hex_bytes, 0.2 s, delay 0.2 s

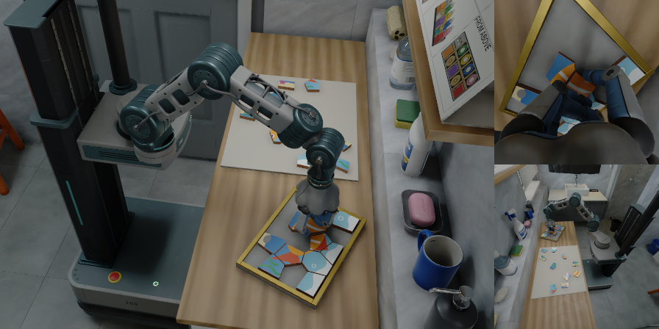R 181 1001 793, 0 100 0, 76 0 -65, 0, tips 0 22 127, 28 0 159, 0 -18 94, -28 0 158. Base. Camera 1047, 1 71 71, 100 -2 0

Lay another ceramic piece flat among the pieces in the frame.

7FD803806800800800FFF800800800800800800800800800800800800800800800
